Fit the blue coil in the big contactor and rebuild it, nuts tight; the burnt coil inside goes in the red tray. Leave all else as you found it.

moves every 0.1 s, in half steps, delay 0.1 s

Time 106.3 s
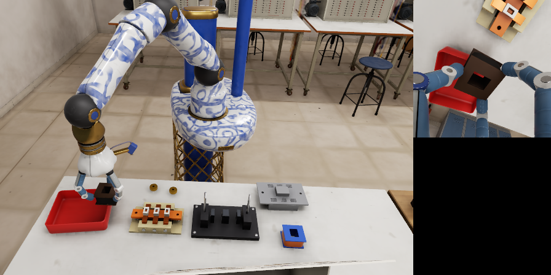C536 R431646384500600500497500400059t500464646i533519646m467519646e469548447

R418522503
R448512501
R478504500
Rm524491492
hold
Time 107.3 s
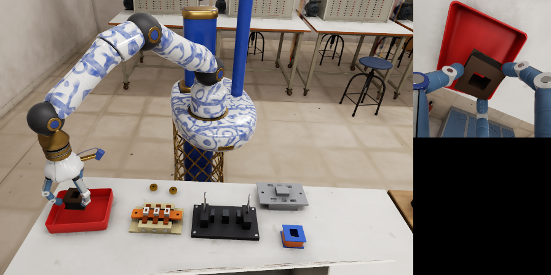C536 R412652385500600500497500400059t500464646i533520646m467519646e459558444

R500554508
R500560504
R502548502500500498500t500513496i476491492m525492492
R502528500t500509497i482493495m518493495
R500512500t500503499i493498499m507498499
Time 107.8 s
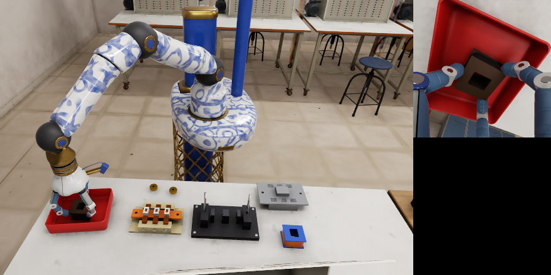C536 R412666387501600500497500400059t500464646i533520646m467520646e456564442

Rt500499500i500501500m499500500
Rt500499500i501501500
Rt500498500i501501500m498501500
Rt500498500i501501500m498502500
Rt500494500i504502500m496503500
Ri504502500
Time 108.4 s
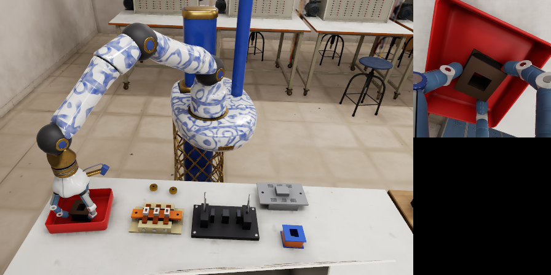C536 R412666387501600500497500400065t500462646i536521647m464520646e456564442

R500496500i502501500m499501500
R500482500t500495501i503501500m497501500
R504462500i502501500
R516442498
R536432497t500499500m499501500
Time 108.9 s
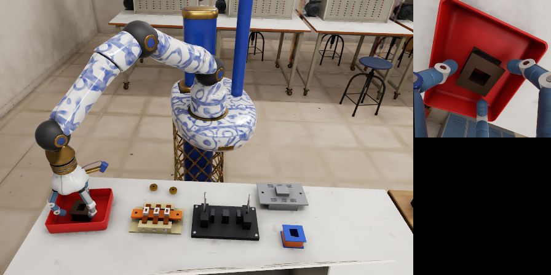C536 R412662386500600500497500400076t500454647i540523647m460523646e457562443

R570440491
R602456489
R620464488
R624466486
R626466486
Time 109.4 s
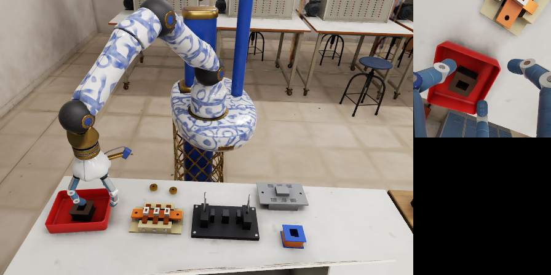C536 R434648384500600499497499400078t500453647i540523647m460523646e470548446

R626466486
R626466486
R624468486
R624470486502498500500
R628474486
